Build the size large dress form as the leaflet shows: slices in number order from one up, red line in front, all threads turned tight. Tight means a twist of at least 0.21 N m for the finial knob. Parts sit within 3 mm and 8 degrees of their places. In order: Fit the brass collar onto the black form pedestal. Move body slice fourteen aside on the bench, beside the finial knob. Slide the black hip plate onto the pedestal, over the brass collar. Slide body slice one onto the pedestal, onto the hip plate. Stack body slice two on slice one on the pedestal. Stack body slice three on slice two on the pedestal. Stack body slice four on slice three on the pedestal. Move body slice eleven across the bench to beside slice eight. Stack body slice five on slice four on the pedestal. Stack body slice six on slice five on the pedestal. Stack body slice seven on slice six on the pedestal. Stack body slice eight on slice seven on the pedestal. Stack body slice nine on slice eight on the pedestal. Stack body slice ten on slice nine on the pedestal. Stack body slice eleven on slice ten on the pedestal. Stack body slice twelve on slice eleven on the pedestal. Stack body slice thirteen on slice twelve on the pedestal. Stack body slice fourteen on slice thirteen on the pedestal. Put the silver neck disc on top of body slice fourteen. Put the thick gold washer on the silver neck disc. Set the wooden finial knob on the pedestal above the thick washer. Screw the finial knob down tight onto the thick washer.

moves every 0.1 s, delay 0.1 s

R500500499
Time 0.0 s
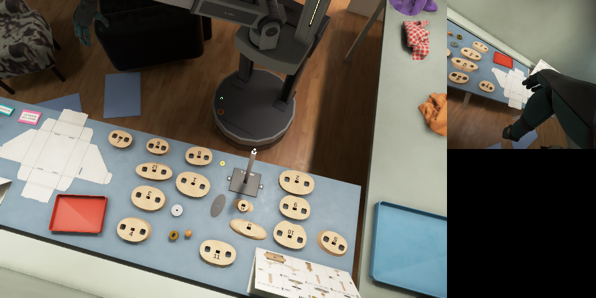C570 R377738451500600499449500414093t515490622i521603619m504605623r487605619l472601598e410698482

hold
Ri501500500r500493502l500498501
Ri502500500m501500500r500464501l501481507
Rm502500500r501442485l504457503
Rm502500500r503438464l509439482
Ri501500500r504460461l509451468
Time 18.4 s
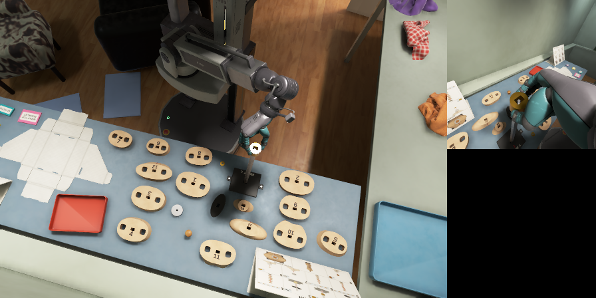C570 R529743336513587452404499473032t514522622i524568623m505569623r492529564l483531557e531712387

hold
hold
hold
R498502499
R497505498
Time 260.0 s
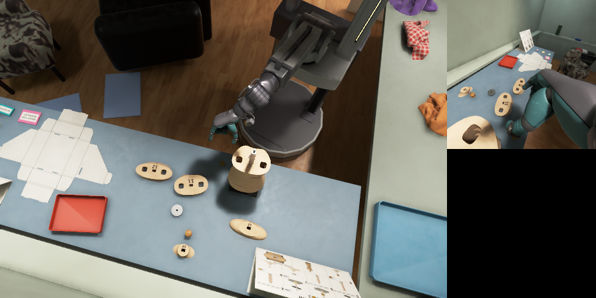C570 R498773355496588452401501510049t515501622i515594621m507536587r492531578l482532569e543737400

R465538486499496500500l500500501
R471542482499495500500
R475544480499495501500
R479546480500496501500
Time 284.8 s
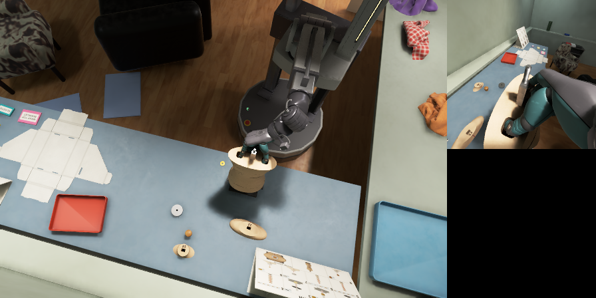C570 R529767335491588453403503524046t517500623i516590622m507533571r492529565l483531557e567731378

R499497502t499500499i500501500m499502510l500501508
R500491505t499497499i500502499m499503508l500501506
R501482510t499497500i500502500r500501504l500501507
R508477513501498501500t499498500l500501502
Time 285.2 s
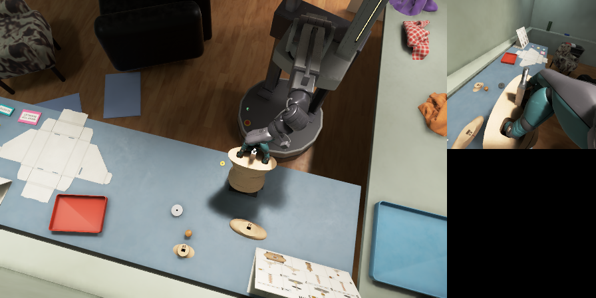C570 R529765336491588453403503524052t516498622i516595621m506534584r491531575l483531566e567730379

R525478516503493501500l500501502
R541483514505489501500t500501500l500501502
R550490507506487502500t500502500
R552496497506485502500
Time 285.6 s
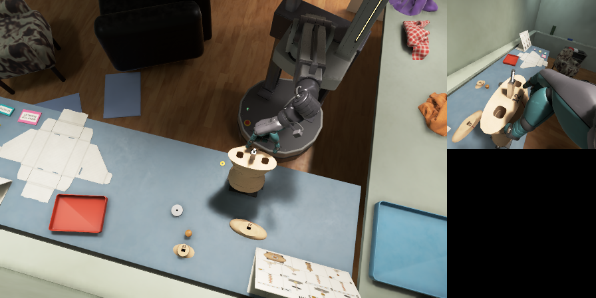C570 R539756342494590456401501515056t515496622i516597621m506536586r491531578l482532569e575723386

R553499487506484502500
R551500480507483502500
R548502474508482501500
R546503471508481501500
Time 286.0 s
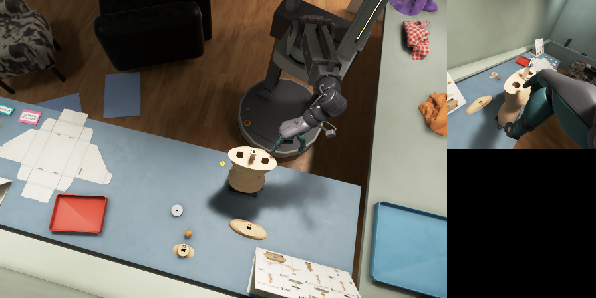C570 R562755339499593464400496492054t515498622i516597621m506536586r491531578l482532570e591721385

R545504469507481502500
R544505469507482502500
R544507469507482502500
R546509470507481501500
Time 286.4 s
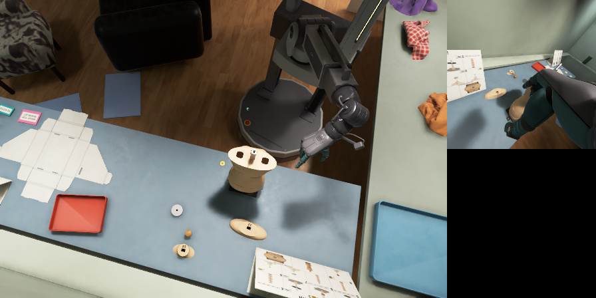C570 R583757327503597475406495466054t515498622i516597621m506536586r491531578l482532570e603720376

R547510472507481501500
R549510473507482502500
R550510475506484502500
R549509478505485501500
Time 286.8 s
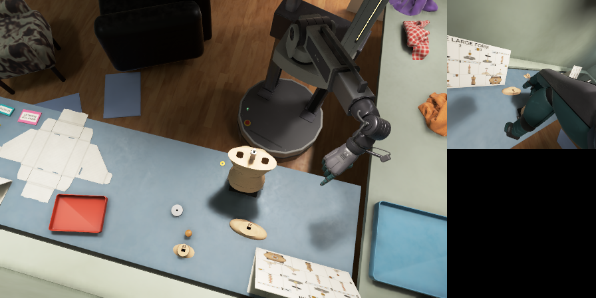C570 R603761316505599487419497442054t515498622i516597621m506536586r491531578l482532570e616721365

R545507481504487500500
R538505485504490500500
R527503489503494500500
R516502493501496500500
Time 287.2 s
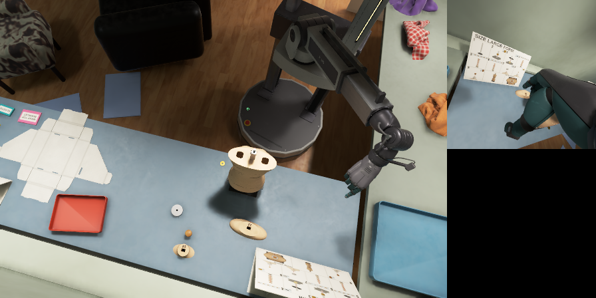C570 R623764308504600495431500428054t515498622i516597621m506536586r491531578l482532570e630722357

R506501496
hold
hold
hold
B501498500
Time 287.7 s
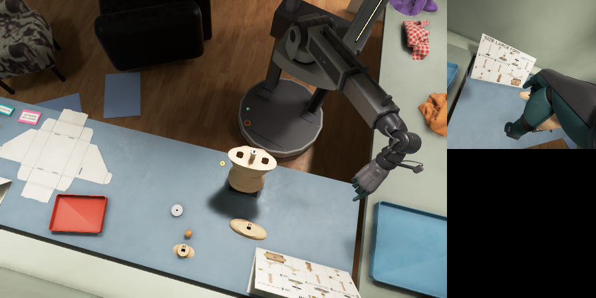C570 R628764307504600496433500425054t515498622i516597621m506536586r491531578l482532570e633722355

B504494500
B508489500
B512484500
B515478500
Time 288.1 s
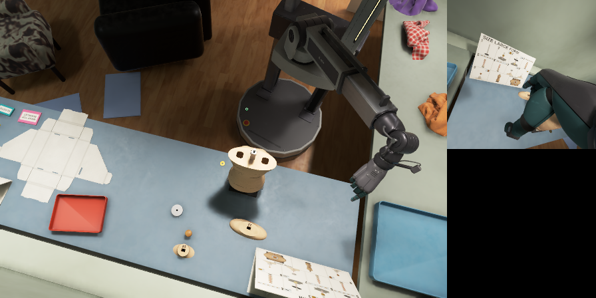C570 R625764307504600496433500425054t515498622i516597621m506536586r491531578l482532570e630722355

B518473500
B521469500
B524465500
B528460500
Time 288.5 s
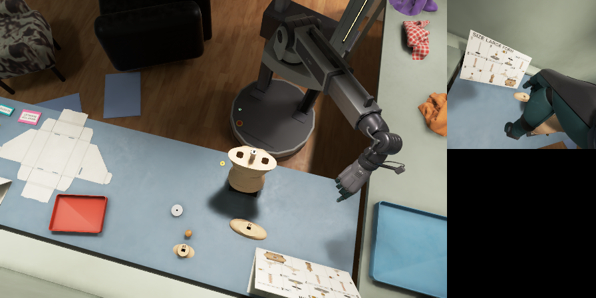C570 R611764306504600496433500425054t515498622i516597621m506536586r491531578l482532570e617722354

B531455500
B532453500
B535449500
B537447500
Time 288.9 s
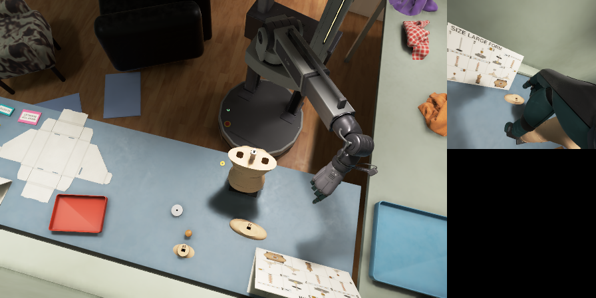C570 R589764304504600496433500425054t515498622i516597621m506536586r491531578l482532570e594722352

B539444500
B540442500
B541440500
B541440500
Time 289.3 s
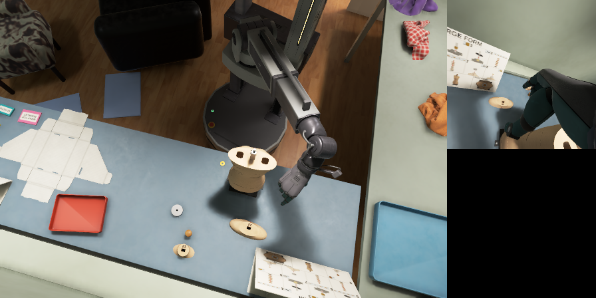C570 R560764302504600496433500425054t515498622i516597621m506536586r491531578l482532570e565722350

B542439500
B542438500
B543438500
B541441500
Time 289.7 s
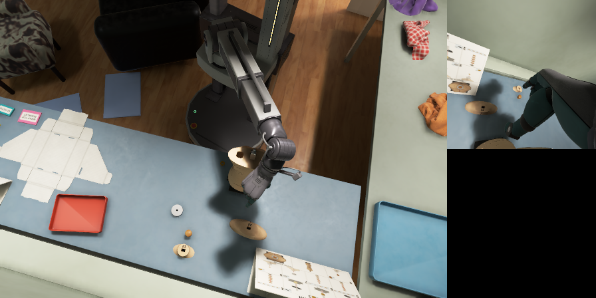C570 R528764300504600496433500425054t515498622i516597621m506536586r491531578l482532570e534722348

B540442500
B540442500
B538444500
R498499500 B536448500
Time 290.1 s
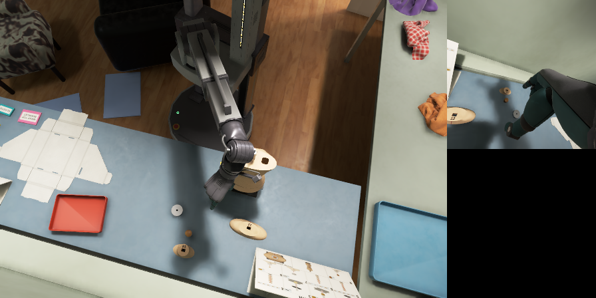C570 R497764298504600496433500425054t515498622i516597621m506536586r491531578l482532570e503722346

B534451500
B532454500
B529457500
B527461500
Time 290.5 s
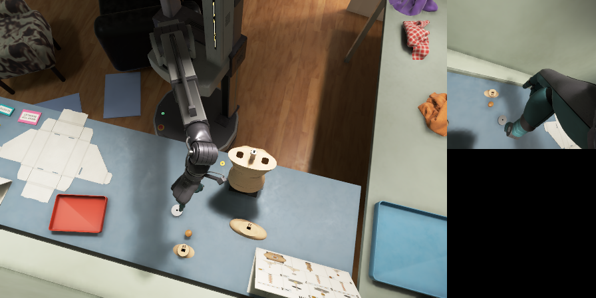C570 R471764296505600496433500425054t515498622i516597621m506536586r491531578l482532570e477722344

B524466500
B520471500
B517475500
B514480500
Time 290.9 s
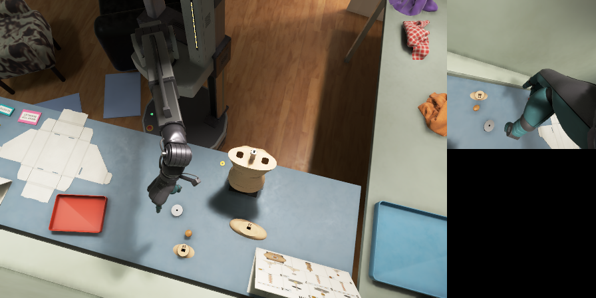C570 R453764295505600496433500425054t515498622i516597621m506536586r491531578l482532570e459722343

B510485500
R499500500 B506490500
hold
hold
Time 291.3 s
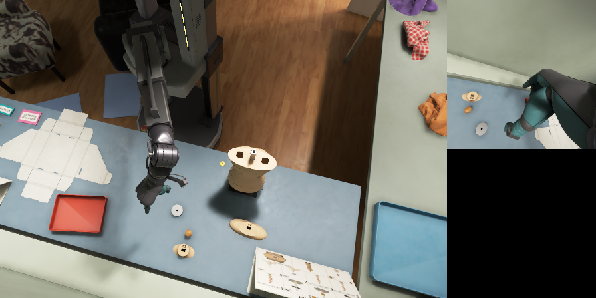C570 R444764294505600496433500425054t515498622i516597621m506536586r491531578l482532570e450722343

hold
hold
hold
R504505499500499499500
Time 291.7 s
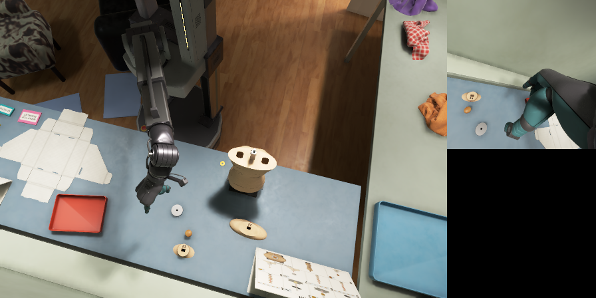C570 R445764294504600496433500425054t515498622i516597621m506536586r491531578l482532570e450722343

R511512497500497499500
R520521496499495498500
R528527494498493496500
R533532493498490495500
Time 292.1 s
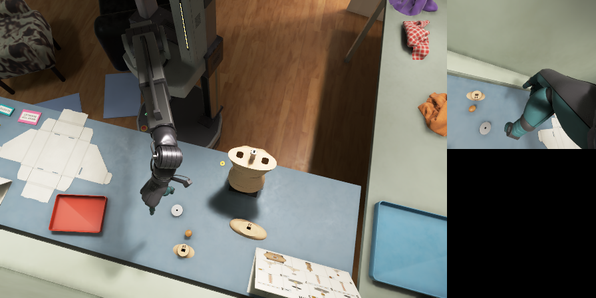C570 R450769294506600496437501423054t515498622i516597621m506536586r491531578l482532570e453726342

R535535493498489495500
R536537493498488495500
R535536493498488494500
R535537493498487493500
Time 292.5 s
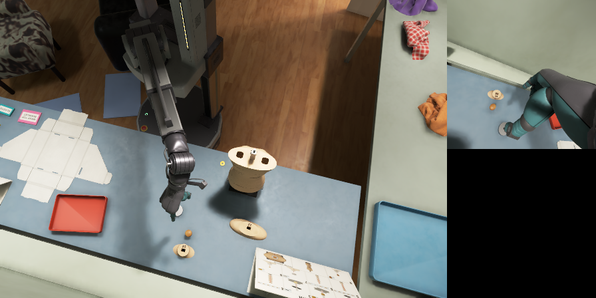C570 R465784291513599495449502414054t515498622i516597621m506536586r491531578l482532570e460739342

R535538492498487493500
R534538492498488494500
R535538492497488494500
R535537492497489494500
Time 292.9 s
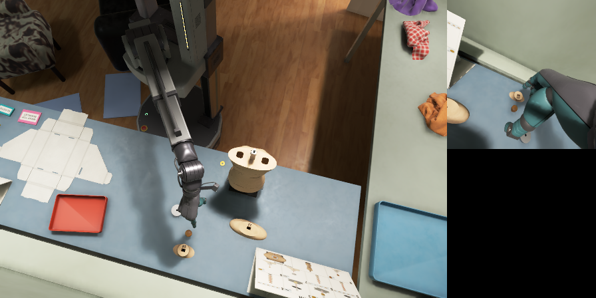C570 R481801288522597496466504406054t515498622i516597621m506536586r491531578l482532570e466753340

R535537492498489494500
R535537492498489495500
R536536492498490495500
R537536492498491495500
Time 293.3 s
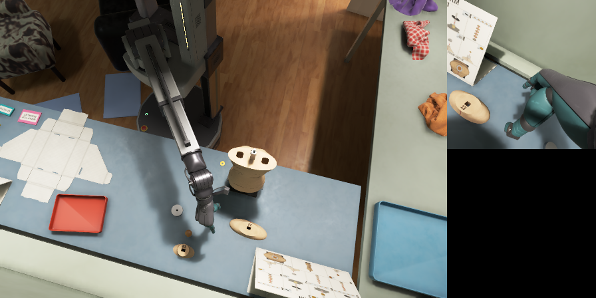C570 R497817285530595497482503402054t515498622i516597621m506536586r491531578l482532570e472768337

R537536491498492496500
R537536492499492496500
R536535492499493496500
R533533493499495497500
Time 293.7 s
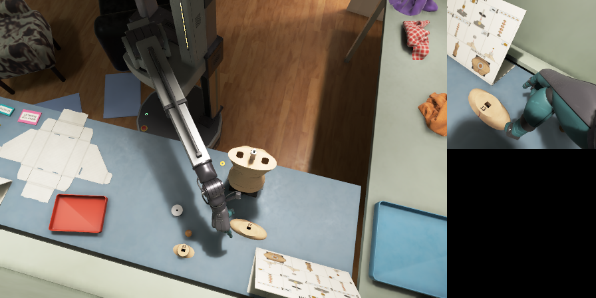C570 R514832282536593500495502400054t515498622i516597621m506536586r491531578l482532570e482783332

R528530494499496498500
R520524496499497498500
R511518497499498498500
R505510499
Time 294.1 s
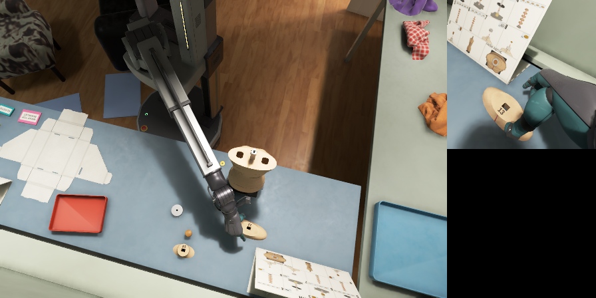C570 R527846279538592501501501400054t515498622i516597621m506536586r491531578l482532570e490795328

hold
R499500500
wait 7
Rt500499500m500501501
Rt500498500i501502500m499505509r499501505l500500502
R499499499t500495500i503504499m498525529r498508523l499502512
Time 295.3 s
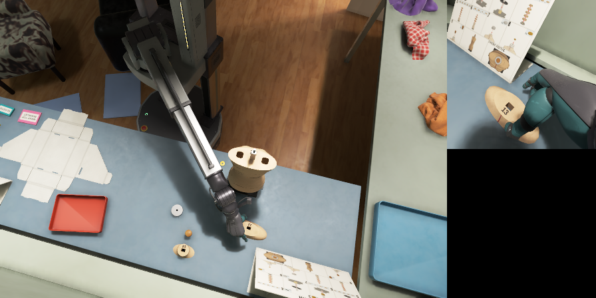C570 R528848279539592501502500400054t515498622i516597621m506536586r491531578l482532570e491798328

Rt500494500i505506499m498544534r495536541l494523531
R499499500t500494500m499556526r497561537l490552532
Rr498563518l491560517
Rm500525501r500541502l493548499
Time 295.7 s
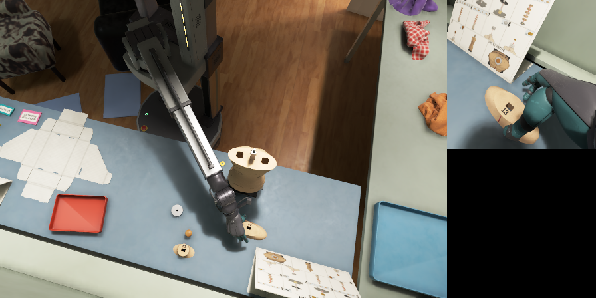C570 R528848279539592501502500400083t515492622i520602619m504577622r488562619l477552600e491798328

Rm500513499r500519497l500520495
Rr500507498l501508497
R499502500t500504500i500497501m500497500r500499499l501501500
R501507500500501500500t500505500i500496501r500497499
